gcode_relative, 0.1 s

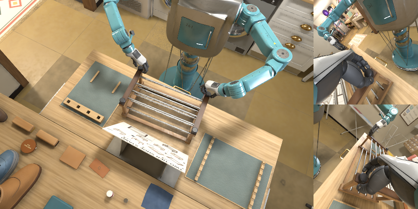R 476 -203 200, 0 1 -100, 25 97 1, 41, tips 15 19 124, 24 75 125, 7 75 125. L 477 199 202, 1 0 -100, 32 95 0, 26, tips 16 -26 124, 24 -68 125, 6 -68 125. Base. Camera 1139 114 1271, -41 -12 -90, -39 92 5

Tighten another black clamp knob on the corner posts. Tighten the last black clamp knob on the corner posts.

T2 G91 G1 X0.0 Y0.0 Z0.0 A0.0 B0.0 C0.0 S30.3
T2 M100 (thumb) 0.3 2.0 0.2
T2 M100 (index) 0.1 -2.3 0.0
T2 M100 (middle) 0.0 -2.2 0.0
